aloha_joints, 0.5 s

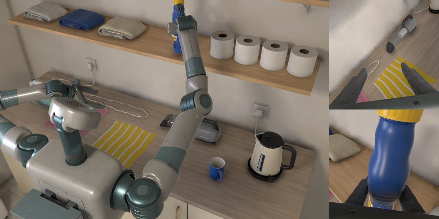R joints 98 1 -41 50 -126 72 6, 902 52 674, 72 48 -50, 55 -83 -1, 59. L joints 83 84 -77 135 -115 51 16, 576 347 380, 73 -29 -62, -57 -77 -30, 89. Torso joints 857. Camera -456 -631 1402, 68 39 -63, 47 -88 -4
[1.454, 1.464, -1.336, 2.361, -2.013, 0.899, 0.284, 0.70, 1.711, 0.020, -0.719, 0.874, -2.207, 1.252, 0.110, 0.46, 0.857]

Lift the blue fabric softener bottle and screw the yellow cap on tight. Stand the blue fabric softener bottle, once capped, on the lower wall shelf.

[1.419, 1.488, -1.334, 2.381, -2.089, 0.834, 0.455, 0.70, 1.729, -0.013, -0.723, 0.739, -2.204, 1.177, 0.046, 0.38, 0.858]
